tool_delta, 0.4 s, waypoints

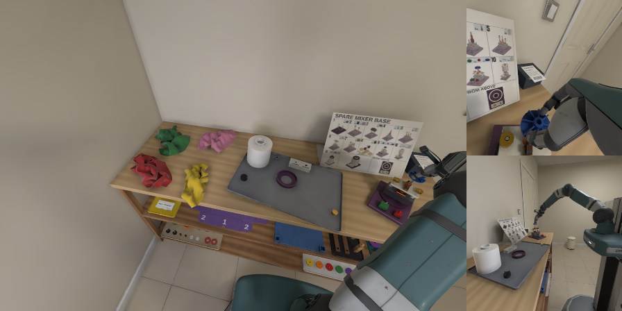R 780 591 465, -6 95 31, 97 -2 25, 22, tips 17 20 125, 16 68 125, 6 44 63. Base. Camera 780, 0 71 70, 100 0 0

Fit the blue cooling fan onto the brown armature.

R492499521501499500485t499515497i501487497m500500500 B500500500
